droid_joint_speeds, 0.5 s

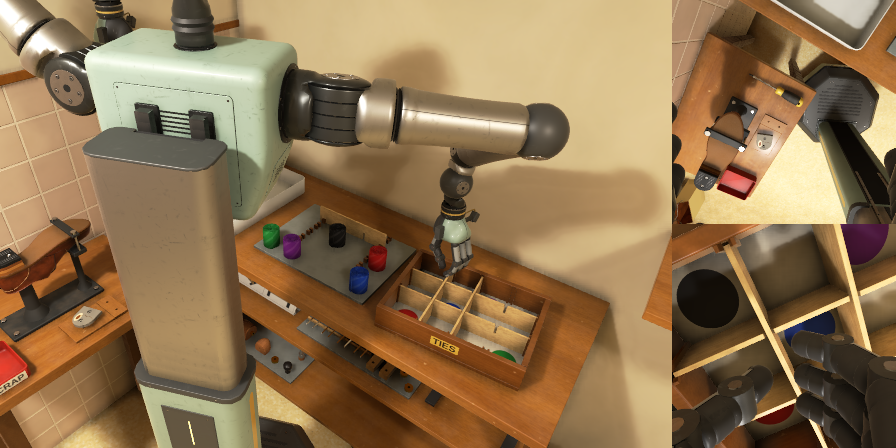R joints 78 81 -113 107 -65 -13 -118, 326 -488 130, -11 -8 -99, -59 -80 13, 13, tips 0 -16 145, 23 14 146, 0 14 147, -23 14 147. L joints -1 129 16 128 -73 38 -130, 373 372 507, 0 0 -100, 0 -100 0, 126, tips 0 76 145, 23 -74 147, 0 -74 147, -23 -74 147. Torso joints 927. Base. Camera -703 -396 951, 80 16 -58, 22 -97 4

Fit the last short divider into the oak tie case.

[0.02, -0.67, 0.13, -0.28, -0.13, 0.23, 1.45, 0.90, 0.000, 0.000, 0.000, 0.000, 0.000, 0.000, 0.000, 0.000, 0.000, 0.000, 0.000, 0.000, 0.02, -0.01, 0.00, 0.01, -0.01, 0.00, 0.00, 0.00, 0.000, 0.000, 0.000, 0.000, 0.000, 0.000, 0.000, 0.000, 0.000, 0.000, 0.000, 0.000, -0.001, 0.000, 0.000, 0.000]
